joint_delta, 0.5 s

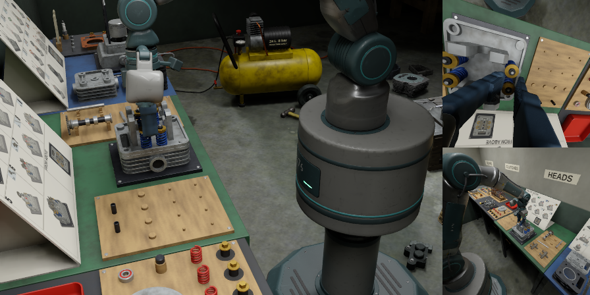R joints -4 23 101 11 54 1, 565 76 103, 3 16 -99, 6 99 16, 23. Torso joints 53. Base. Camera 668 1071 635, -22 -83 -51, -96 27 -4

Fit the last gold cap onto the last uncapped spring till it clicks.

R500519509504474493490 B500500500
